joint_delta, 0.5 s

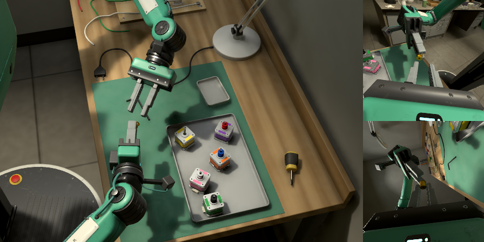R joints 19 38 -38 118 -67 47 26, 434 -20 147, -4 100 -6, -4 -7 -100, 15. L joints 67 48 -83 113 132 -50 -73, 443 36 152, -33 -84 -43, -93 37 0, 25. Torso joints 622. Base. Camera 568 -699 1087, -1 60 -80, 100 4 1

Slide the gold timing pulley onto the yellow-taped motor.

R471489516507528506447495 L498497501497501494494500 B500500500
